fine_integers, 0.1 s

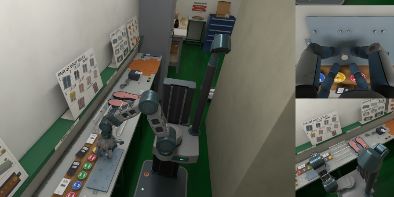R 256 -386 889, 0 -9 -100, 72 -69 6, 39, tips 0 -29 157, 30 0 157, 0 29 157, -29 0 157. Base. Camera 967 -11 1855, -81 -15 -56, -21 98 5
25582,-38567,88949,28188,11949,-546,3942,0,-2914,15714,2962,0,15744,0,2928,15725,-2950,0,15742,0,0,0

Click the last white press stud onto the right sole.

25572,-38378,88834,28805,12357,-6,3947,0,-2917,15711,2995,0,15755,0,2915,15750,-2983,0,15753,11,-3,1
